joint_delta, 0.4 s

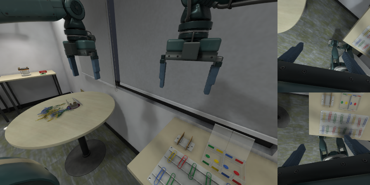R joints 141 1 -110 65 -37 98 -121, 416 31 371, 0 0 -100, 0 -100 0, 110. L joints -8 137 21 84 136 -101 11, 390 395 374, 0 0 -100, 0 -100 0, 110. Torso joints 374. Base. Head 24 24. Camera 114 38 474, 83 37 -41, 41 -91 0

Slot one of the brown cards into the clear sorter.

R500500500500500500500500 L499501500499500500499500 B506501518
